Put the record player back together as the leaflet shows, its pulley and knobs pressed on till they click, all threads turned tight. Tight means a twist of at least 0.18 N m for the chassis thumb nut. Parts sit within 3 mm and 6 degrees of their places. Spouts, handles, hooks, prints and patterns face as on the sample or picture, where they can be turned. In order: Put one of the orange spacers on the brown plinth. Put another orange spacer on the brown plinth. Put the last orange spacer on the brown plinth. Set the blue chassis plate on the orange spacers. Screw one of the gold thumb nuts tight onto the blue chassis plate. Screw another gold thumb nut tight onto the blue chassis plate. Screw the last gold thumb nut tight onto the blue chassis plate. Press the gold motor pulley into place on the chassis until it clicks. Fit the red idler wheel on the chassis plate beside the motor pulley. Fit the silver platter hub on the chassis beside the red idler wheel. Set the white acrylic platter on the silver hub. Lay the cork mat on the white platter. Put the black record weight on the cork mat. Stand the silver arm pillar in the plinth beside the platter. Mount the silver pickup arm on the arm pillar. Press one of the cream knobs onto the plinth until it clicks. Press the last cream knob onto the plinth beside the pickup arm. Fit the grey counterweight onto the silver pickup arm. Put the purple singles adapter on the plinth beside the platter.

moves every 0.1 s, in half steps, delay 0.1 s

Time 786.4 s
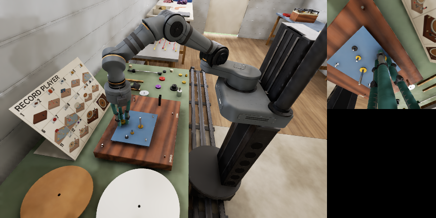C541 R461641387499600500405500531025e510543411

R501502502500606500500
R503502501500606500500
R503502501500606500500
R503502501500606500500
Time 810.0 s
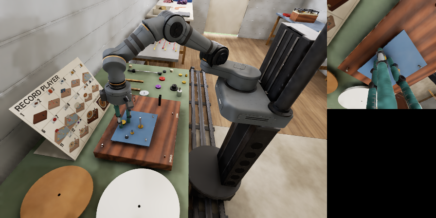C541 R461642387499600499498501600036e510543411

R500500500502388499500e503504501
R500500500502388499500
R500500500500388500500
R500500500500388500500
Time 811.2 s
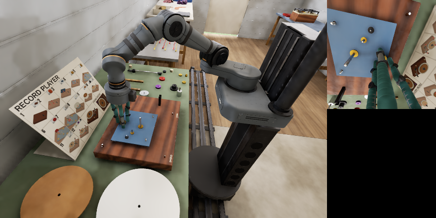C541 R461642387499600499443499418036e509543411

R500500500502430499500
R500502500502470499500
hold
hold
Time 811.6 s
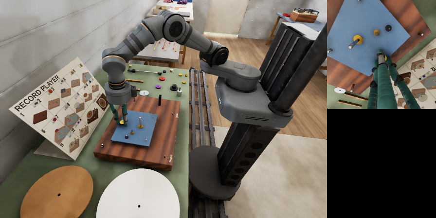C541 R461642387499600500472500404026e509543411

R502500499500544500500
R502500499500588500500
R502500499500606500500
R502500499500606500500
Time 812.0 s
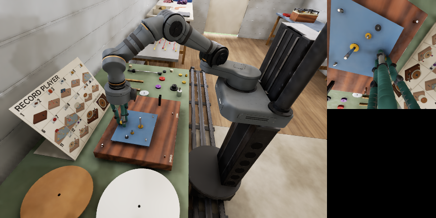C541 R461642387500600500428500430025e509543411

R502500499498606501490e501504504
R502500499498606501500
R500500500500606500500
R500500500500606500500
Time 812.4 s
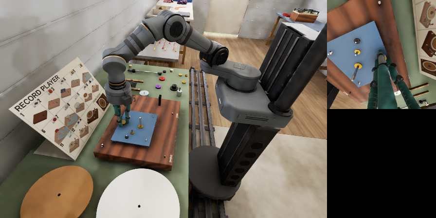C541 R461642387499600500400499492025e510543411

R500500500500604500500
R500500500498606501500e502506506
R500500500498606501500
R500500500498606501500
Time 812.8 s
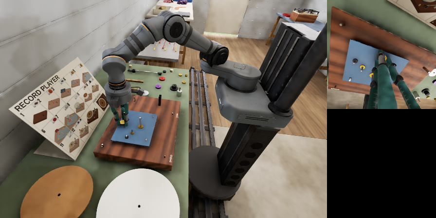C541 R461642387500600500430500572025e510544411

R500500500500606500500
R500500500500606500500
R500500500500606500500
R501500502500606500500
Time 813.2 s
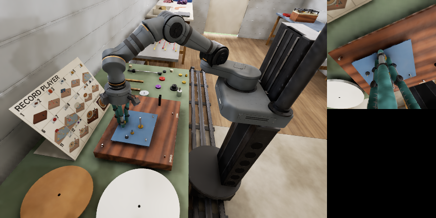C541 R461642387500600500502500600025e509544411

R501500502500606500500
R501500502500606500500e501506504
R501500502500606500500
R503500501500606500500
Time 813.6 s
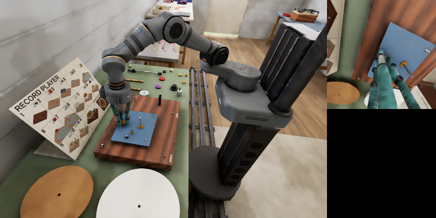C541 R461642387500600500572500569025e509545411

R503500501500606500500
R503500501500606500500
R503500501500606500500
R503500501500602500500
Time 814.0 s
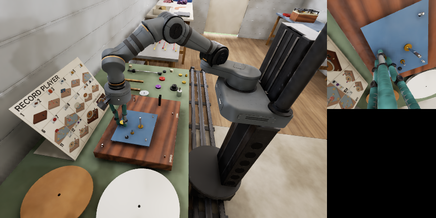C541 R461642387500600500600500500025e509544411

R503500501500566500500
R503500501500528500500
hold
hold
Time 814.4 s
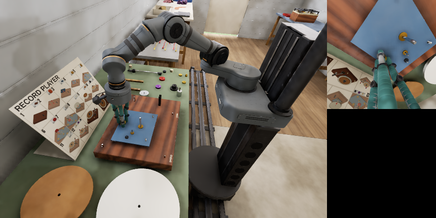C541 R461642387499600500596501472025e510544411

R502500499500504500513
R502498499
hold
hold
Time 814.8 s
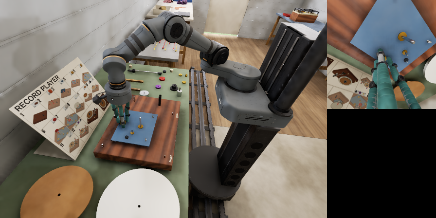C541 R461642387499600500596501470039e510544411

hold
R500500500
Re504508505
hold
hold
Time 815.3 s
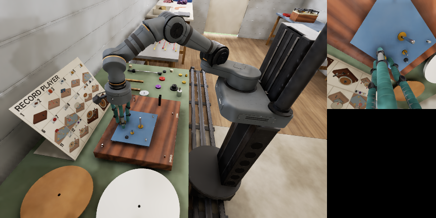C541 R461642387499600500595501470038e510545412

hold
hold
R501480502499494498500
R505460509500486500500
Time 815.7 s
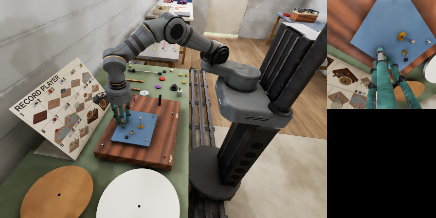C541 R461641387500600500596500471038e510544412

R516448531500476500500
R531448555500468500506
R540468575500464500500
R546496583499464498500
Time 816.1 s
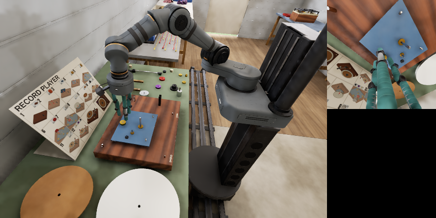C541 R465631395499600499599501490040e518535421

R549510586501464497500
R548514585501462497500
R548512585499462498500
R546512585500464500500
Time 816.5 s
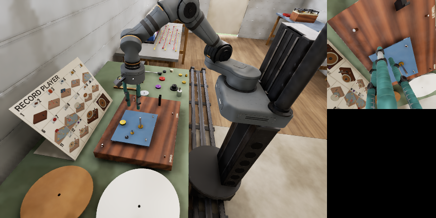C541 R474632411499600500599501514044e524531430

R547512587500464500500
R548512585501464497500
R548514585501462497500
R546514585500462500500
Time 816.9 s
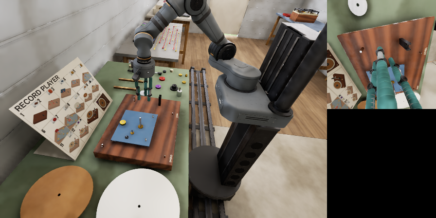C541 R486635432499600499590501544044e533526444

R546512585500464500500
R549512586499464498500
R548514585501462497500
R546512585502462499500e533502548
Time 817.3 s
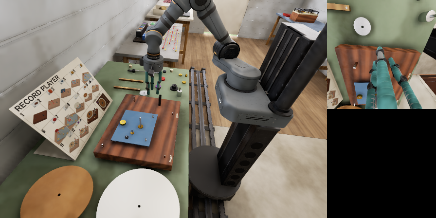C541 R495638448499600499576501564044e539524453

R546512585500464500500
R548512585500464500500
R546514585500462500500
R546512585502462499500
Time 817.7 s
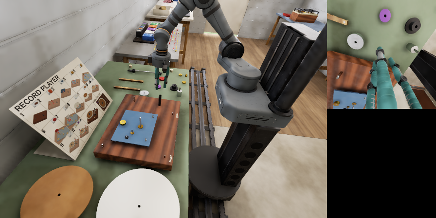C541 R506641469499600499553501585044e548524466

R548512585502464499500
R546512585500464500500
R546514585500462500500
R546514585502462499500
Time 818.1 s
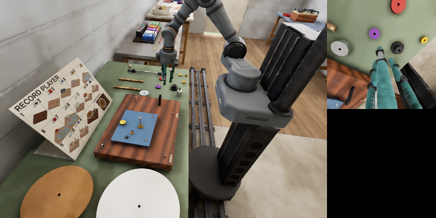C541 R517644488499600499528501596044e554525477

R548512585502462499500
R546512585502462499500
R546512585500464500500
R546514585500464500500
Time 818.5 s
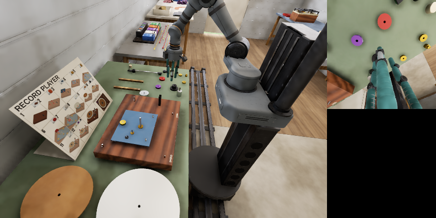C541 R527647506499600499500501600044e560528488

R546514585502462499500e534524547
R546514585502462499500
R546512585502462499500
R545512581500464500500
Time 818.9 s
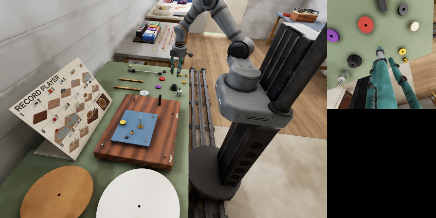C541 R537650524500600499472501596044e567533499

R536510568501470502500
R526506548503480501500
R513504523502490499500
R503500508502496499500
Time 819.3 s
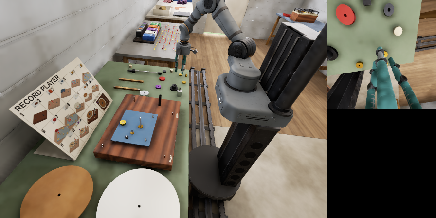C541 R544652537499600499455501589044e570536504

R498500501
hold
R499502498
R502510499
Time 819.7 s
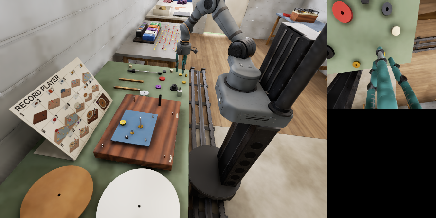C541 R544652538500600500454500589044e570537505

R504520500
R505530502
R503536501
R500528500
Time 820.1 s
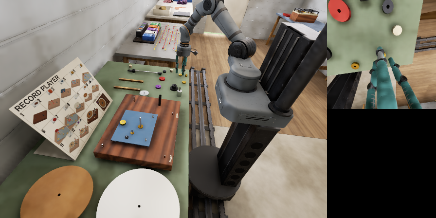C541 R545657538500600499454500589044e569540507

R500516500500500500460
R500508500500500500460
R500504500500500500460
R498502501500500500460
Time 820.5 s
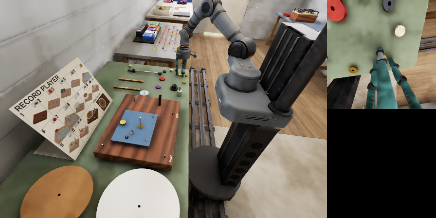C541 R545660538500600499454501589036e569542508

hold
R500500500
hold
hold
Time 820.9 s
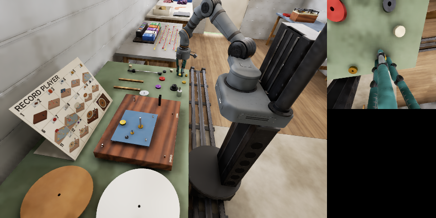C541 R545660538500600499454501589026e569542508

hold
R499478498500496500500
R497456492500488500500
R491444471500476500500
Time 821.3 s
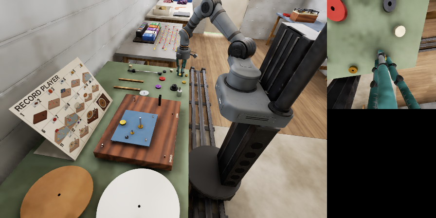C541 R545657538500600500452500588025e570539506

R482444447500466500500
R476456428500462500500
R472472419500462500500
R473480414497462499500
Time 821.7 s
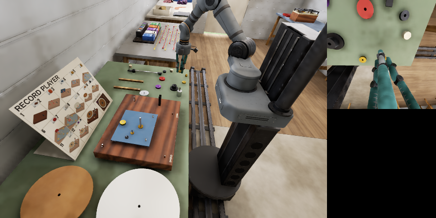C541 R541647525499600500432499573025e569529495

R473480414497462499500e490480450
R471480415497462499500
R473480414498462501500
R470480413498460501500
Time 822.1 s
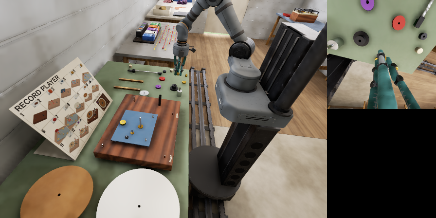C541 R535642507500600500414500551025e567524484

R471480415500462500500
R473480414499462498500
R473480414497462499500
R473480414498462501500
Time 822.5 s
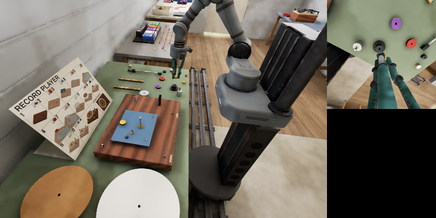C541 R528638488500600501403500523025e564519473

R471478415498462501500
R471478415498462501500
R471480415497462499500
R473480414499462498500
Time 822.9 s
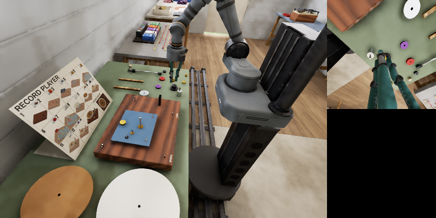C541 R522633470499600500400499495025e562516463

R471480415500462500500
R471480415498462501500e493500464
R471480415498462501500e489504464
R471480417498462501500
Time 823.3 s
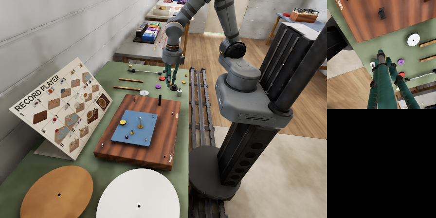C541 R516629451500600500406500467025e559516455

R471480415498462501500
R470488413500462500500
R470494413500462500500
R470500413500462500500
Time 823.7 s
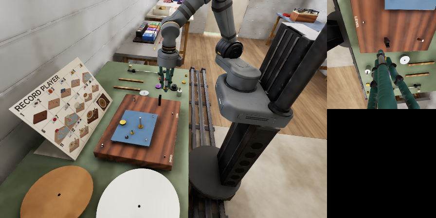C541 R510626433500600500419500441025e553516445

R470504413498462501500
R470512413498460501500
R471522415498460501500
R471528417498462501500
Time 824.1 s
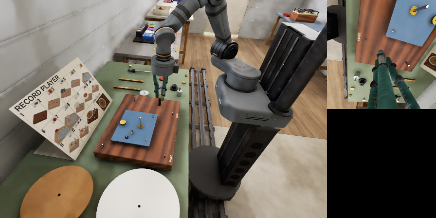C541 R503627414500600500440500420025e544520434

R473528421498464501500
R478522434499470503500
R484516451499478503500
R491508476499488503500
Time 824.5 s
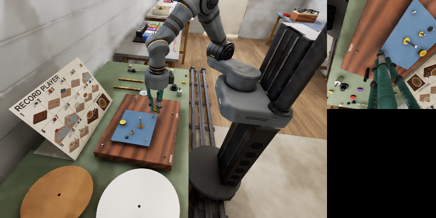C541 R498633398500600500461500408025e537524424

R497502492
R500500500
hold
R500500500
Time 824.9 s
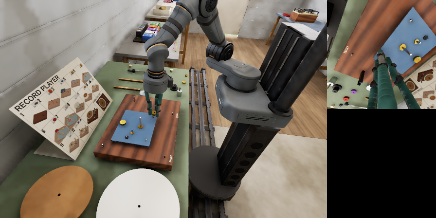C541 R497634396499600499464499407025e537525424

hold
R499500503
R495504508
R491510516
R491512516
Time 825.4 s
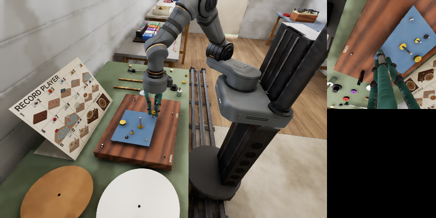C541 R496635398499600499464499407025e536525424

R493512511
R496512506
R499514503
R500514500
